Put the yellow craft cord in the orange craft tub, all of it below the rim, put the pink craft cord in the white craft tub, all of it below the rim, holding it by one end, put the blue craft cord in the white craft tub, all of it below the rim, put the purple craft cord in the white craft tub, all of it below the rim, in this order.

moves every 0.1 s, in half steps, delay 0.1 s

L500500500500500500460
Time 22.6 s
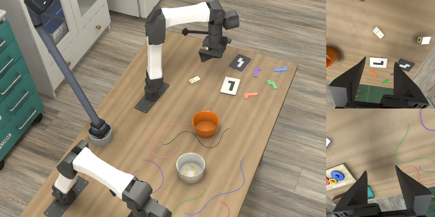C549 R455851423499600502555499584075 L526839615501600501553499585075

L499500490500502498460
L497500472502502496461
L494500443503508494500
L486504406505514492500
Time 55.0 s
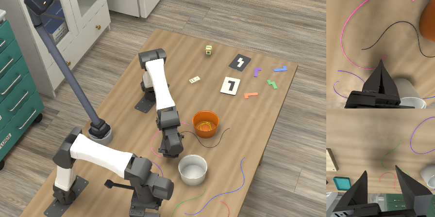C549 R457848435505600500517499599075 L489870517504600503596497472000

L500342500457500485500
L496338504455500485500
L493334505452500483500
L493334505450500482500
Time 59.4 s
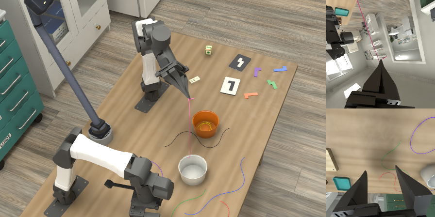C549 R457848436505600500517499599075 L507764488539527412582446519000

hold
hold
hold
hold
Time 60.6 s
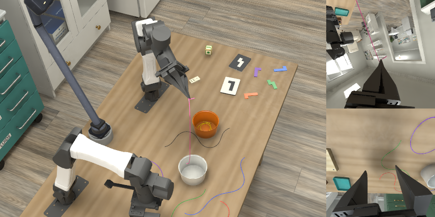C549 R457848436505600500517499599075 L507764488539527412582446520000

hold
hold
hold
hold
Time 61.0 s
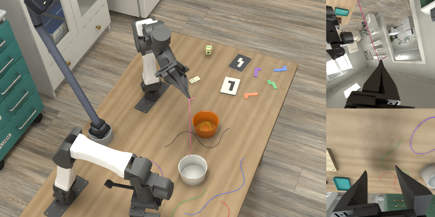C549 R457848436505600500517499599075 L507764488539527412582446520000

hold
hold
hold
hold
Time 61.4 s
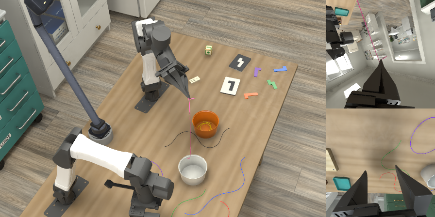C549 R457848436505600500517499599075 L507764488539527412582446520000

hold
hold
hold
hold
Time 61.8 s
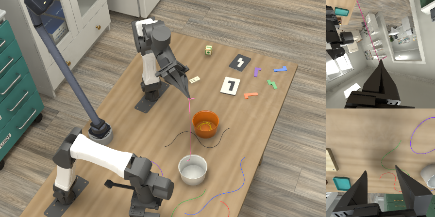C549 R457848436505600500517499599075 L507764488539527412582446520000

hold
hold
hold
hold
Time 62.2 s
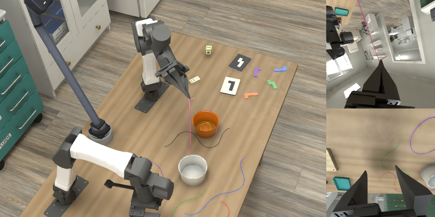C549 R457848436505600500517499599075 L507764488539527412582446520000

hold
hold
hold
L503522490508502501500
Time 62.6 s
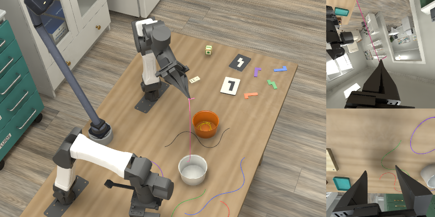C549 R457848436505600500517499599075 L507764488539527412582446520000

L499562490521504506500
L497608488535504514500
L498652486548504521500
L496676477557502526500
